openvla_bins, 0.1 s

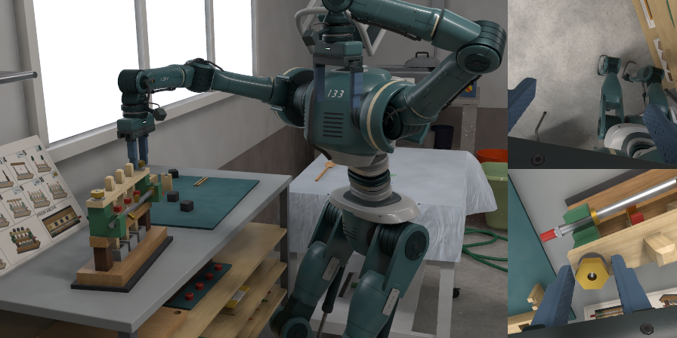R -299 -18 1567, 2 96 26, -35 25 -90, 39. L 175 -147 1271, 2 96 26, -50 -22 84, 110. Base. Camera 613, -2 -97 -26

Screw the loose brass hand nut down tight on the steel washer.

128 128 128 126 85 117 90 128 128 128 128 128 128 255 128 128 128
